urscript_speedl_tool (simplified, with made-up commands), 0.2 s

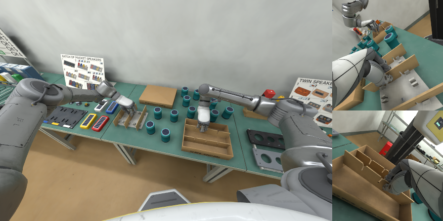R 225 589 377, 1 100 -9, -20 -9 -98, 0, tips 17 44 134, 25 59 135, 7 58 135, -11 47 60. L -250 606 511, 8 100 -2, -97 8 22, 0, tips 17 -41 134, 26 -56 136, 7 -57 135, -11 -43 70. Base. Camera 656, 0 74 67, 100 0 0

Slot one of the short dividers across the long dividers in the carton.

right: speedl(in_tool([-0.001, 0.001, 0.045, 0.00, 0.01, -0.19]), a=5)
right: rq_move(255)
right: set_thumb([0.000, 0.000, 0.000])
right: set_index([0.000, 0.000, 0.000])
right: set_middle([0.000, 0.000, 0.000])
right: set_ring([0.000, 0.000, 0.000])
left: speedl(in_tool([0.002, -0.005, -0.089, 0.00, 0.00, 0.00]), a=5)
left: rq_move(255)
left: set_thumb([0.006, -0.028, -0.013])
left: set_index([-0.002, 0.016, -0.005])
left: set_middle([0.000, 0.008, -0.006])
left: set_ring([0.000, 0.000, -0.007])
set_base([0.000, 0.000, 0.00])
